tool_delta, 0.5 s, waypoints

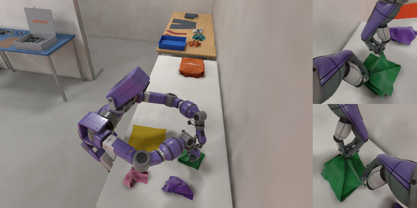R 244 1069 691, -25 97 5, 97 25 -4, 0, tips 16 51 119, 22 55 125, 5 54 124, -12 50 121. L 290 1069 787, -30 95 6, -49 -20 85, 0, tips 15 -45 121, 19 -57 125, 3 -54 124, -13 -51 122. Base. Camera 1956, 1 66 75, 100 -2 0

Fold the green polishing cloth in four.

R493519508500500503500t503519489i497481491m500492496r500501500 L484480504498502500500t504475486i501520491m501508496r500500500 B500500500
